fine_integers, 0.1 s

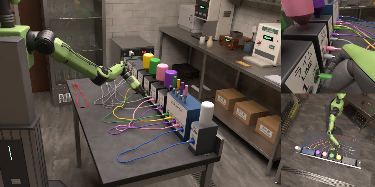R 345 -691 75, 18 -58 -80, -96 -26 -3, 3, tips 16 35 124, 16 60 125, 7 45 63, -10 43 56. Base. Camera -1319 -586 845, 90 -5 -42, -4 -100 4
34520,-69098,7492,21191,-16328,7318,255,1561,3493,12362,1579,5962,12528,679,4535,6270,-1008,4294,5559,0,0,0

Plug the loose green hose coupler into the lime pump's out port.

34803,-69420,7684,21204,-16385,7418,0,1972,6065,11263,2082,3252,11222,673,4484,6301,-1005,4269,5582,-12,0,-3
